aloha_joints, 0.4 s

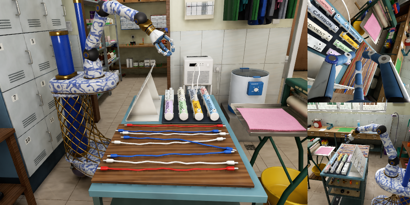R joints 18 24 -12 86 28 31 27, 659 -262 1165, 67 -17 -72, 14 -93 35, 21, tips 0 -19 146, 16 9 146, -16 9 146. Torso joints 563. Base. Camera 754 -1472 1345, -15 92 -37, 99 15 -4
[0.314, 0.412, -0.215, 1.496, 0.489, 0.541, 0.480, 0.15, 0.000, -0.019, 0.146, 0.016, 0.009, 0.146, -0.016, 0.009, 0.146, 0.563, 0.000, 0.000, 0.000]

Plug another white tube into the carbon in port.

[0.314, 0.412, -0.214, 1.496, 0.489, 0.541, 0.480, 0.15, 0.000, -0.019, 0.147, 0.016, 0.009, 0.147, -0.016, 0.009, 0.147, 0.563, 0.003, -0.053, 0.002]
